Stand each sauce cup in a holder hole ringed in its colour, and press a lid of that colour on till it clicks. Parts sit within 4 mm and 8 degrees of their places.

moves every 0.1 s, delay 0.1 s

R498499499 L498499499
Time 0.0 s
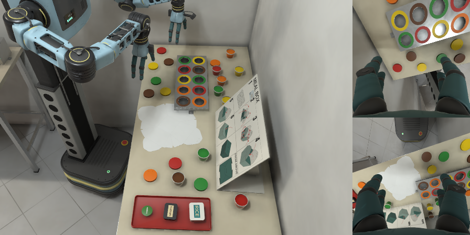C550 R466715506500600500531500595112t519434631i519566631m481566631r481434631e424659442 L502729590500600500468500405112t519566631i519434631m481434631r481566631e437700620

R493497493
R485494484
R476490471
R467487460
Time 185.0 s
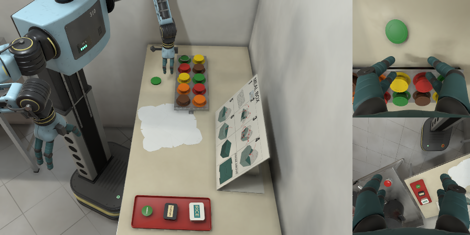C550 R415688381500600500542500591112t519434631i519566631m481566631r481434631e340644388 L488762562500600500503500600064t519540631i519460631m481460631r481540631e467649606

L462515480
L478519489
L490517496
L496512499
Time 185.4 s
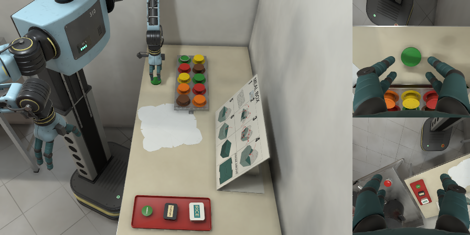C550 R415688381500600500542500591112t519434631i519566631m481566631r481434631e340644388 L474767554500600500503500600064t519540631i519460631m481460631r481540631e468656605

hold
hold
hold
L500510501t500495500i500505500m500505500r500495500
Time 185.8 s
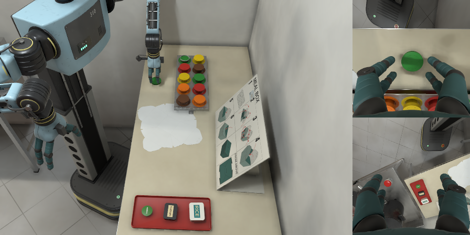C550 R415688381500600500542500591112t519434631i519566631m481566631r481434631e340644388 L473770554500600500503500600064t519540631i519460631m481460631r481540631e469658605

L500520502
L500521501500499500500t500495500m500505500r500495500
L500515501t500495500i500505500m500505500r500495500
L500508500t500495500i500505500m500505500r500495500
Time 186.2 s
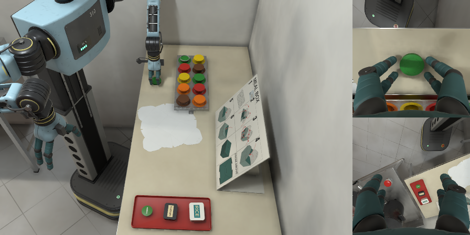C550 R415688381500600500542500591112t519434631i519566631m481566631r481434631e340644388 L473775554500600500503500600055t519535631i519464631m481464631r481536631e469662603

Lt500495500i500505500m500505500r500495500
Lt500495500i500505500m500505500r500495500
Lt500495500i500505500m500505500r500495500
Lt500498500i500505500m500501500r500495500
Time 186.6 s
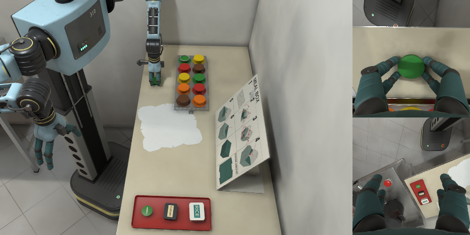C550 R415688381500600500542500591112t519434631i519566631m481566631r481434631e340644388 L473777554500600500502500600045t519530631i519469631m481469631r481531631e470664603

Li500503499m500504499r500497499
Lt500496499i500507498m500508498r500493499
Lr500494499
hold
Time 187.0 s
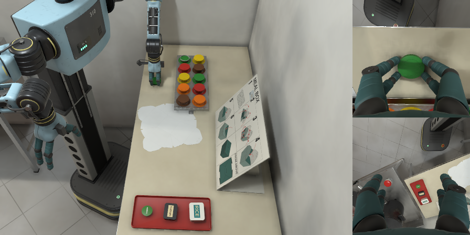C550 R415688381500600500542500591112t519434631i519566631m481566631r481434631e340644388 L473777554500600500502500600042t519529631i519471631m481470631r481530631e470664603

L499499500
L499494501m500506499r500493499
L500485501
L504468504
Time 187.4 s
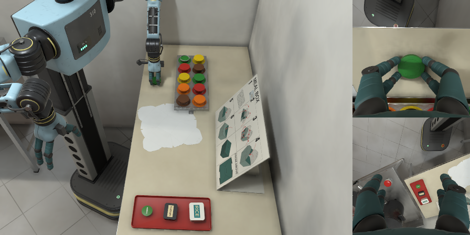C550 R415688381500600500542500591112t519434631i519566631m481566631r481434631e340644388 L473776554500600500502500600041t519529631i519471631m481470631r481530631e470663603

L510456509
L523462522
L536477534
L545491542e490479506
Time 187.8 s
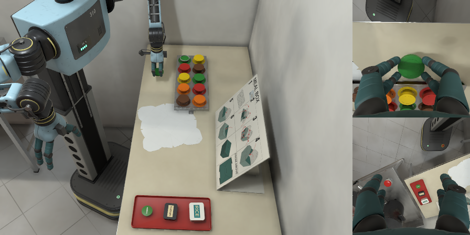C550 R415688381500600500542500591112t519434631i519566631m481566631r481434631e340644388 L478763559500600500502500600041t519528631i519471631m481470631r481530631e467651606

L549497545
L550499546
L549500546
L549500546
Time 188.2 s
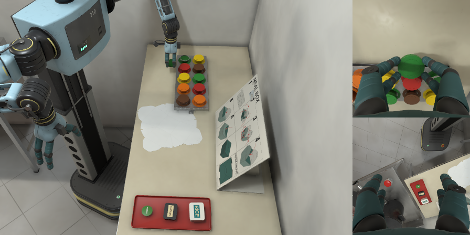C550 R415688382500600500542500591112t519434631i519566631m481566631r481434631e340644388 L496762575499600500502501600041t519528631i519471631m481470631r481530631e464645608

L547500543
L538500535
L527501525
L516502515
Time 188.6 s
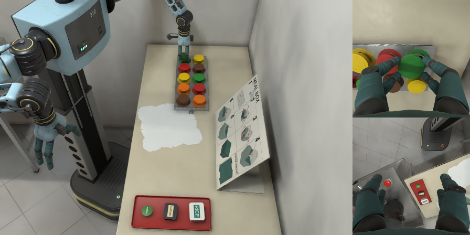C550 R415688382500600500542500591112t519434631i519566631m481566631r481434631e340644388 L511762590499600499502501600041t519528631i519471631m481470631r481530631e466648607

L508502509
L503501504
hold
L499500500
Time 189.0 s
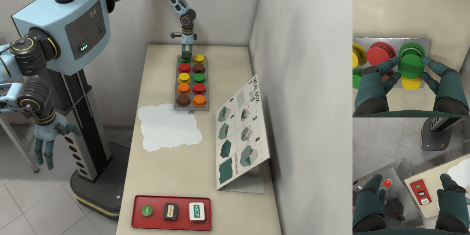C550 R415688381500600500542500591112t519434631i519566631m481566631r481434631e340644388 L515763593500600500502500600041t519528631i519471631m481470631r481530631e467650606

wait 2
L493506497
L488512495
L489512496
L495508498
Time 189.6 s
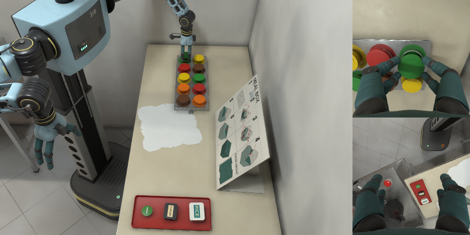C550 R415688382500600500542500591112t519434631i519566631m481566631r481434631e340644388 L513765592500600500502500600041t519528631i519471631m481470631r481530631e467650606

hold
L499501500
L499500500
hold
